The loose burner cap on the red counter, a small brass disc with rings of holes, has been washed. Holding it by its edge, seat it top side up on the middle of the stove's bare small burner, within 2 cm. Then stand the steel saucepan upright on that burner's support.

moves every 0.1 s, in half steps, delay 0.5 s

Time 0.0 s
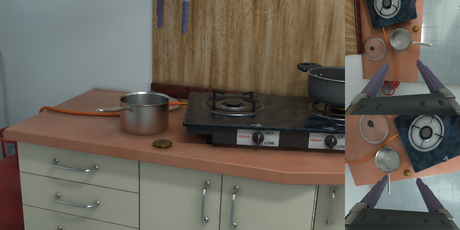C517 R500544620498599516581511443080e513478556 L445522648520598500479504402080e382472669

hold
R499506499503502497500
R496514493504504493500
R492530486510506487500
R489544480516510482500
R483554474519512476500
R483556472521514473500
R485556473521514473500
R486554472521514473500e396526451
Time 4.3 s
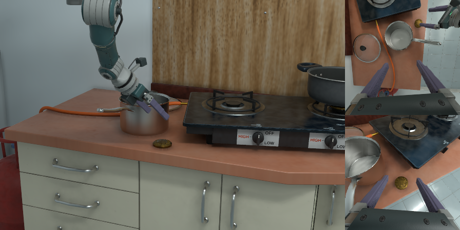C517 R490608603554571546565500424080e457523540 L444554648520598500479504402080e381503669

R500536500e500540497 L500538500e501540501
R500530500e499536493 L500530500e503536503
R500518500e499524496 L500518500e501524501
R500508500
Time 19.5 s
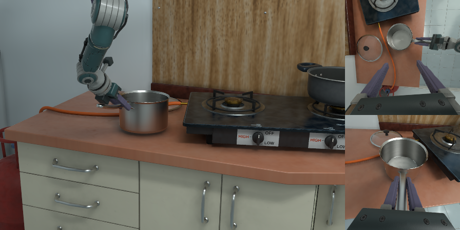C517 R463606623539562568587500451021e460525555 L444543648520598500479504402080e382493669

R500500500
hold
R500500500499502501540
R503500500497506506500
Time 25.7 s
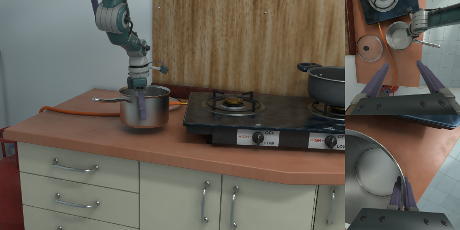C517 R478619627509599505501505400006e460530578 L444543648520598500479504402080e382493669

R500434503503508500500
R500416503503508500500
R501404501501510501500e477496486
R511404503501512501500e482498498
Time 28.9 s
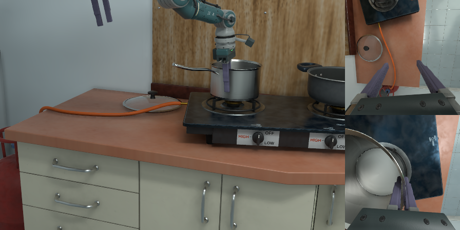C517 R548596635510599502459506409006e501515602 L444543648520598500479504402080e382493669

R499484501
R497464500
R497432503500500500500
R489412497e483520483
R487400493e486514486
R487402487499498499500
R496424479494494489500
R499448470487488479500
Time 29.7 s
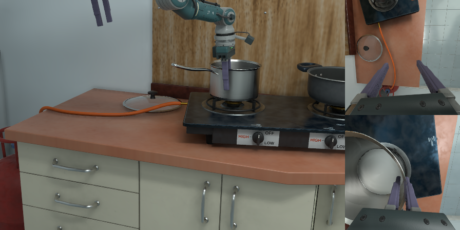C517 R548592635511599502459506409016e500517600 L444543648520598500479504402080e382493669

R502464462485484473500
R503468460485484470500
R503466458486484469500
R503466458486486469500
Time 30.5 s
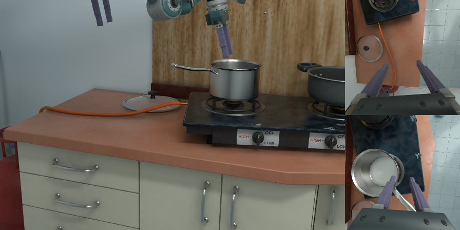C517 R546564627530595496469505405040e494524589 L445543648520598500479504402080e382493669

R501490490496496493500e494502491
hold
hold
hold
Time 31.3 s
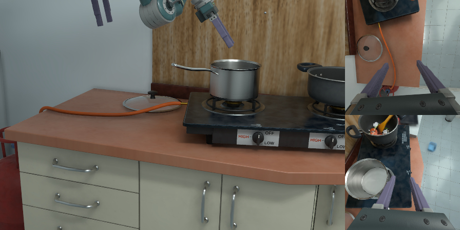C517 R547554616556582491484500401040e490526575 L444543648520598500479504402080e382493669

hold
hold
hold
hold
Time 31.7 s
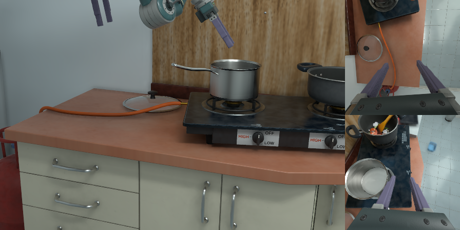C517 R547554616556582491484500401040e490526575 L445543648520598500479504402080e382493669

hold
hold
hold
hold
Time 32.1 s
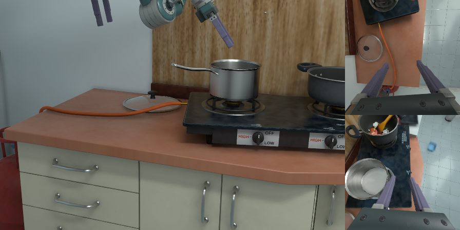C517 R547554616556582491484500401040e490526575 L445543648520598500479504402080e382493669

done
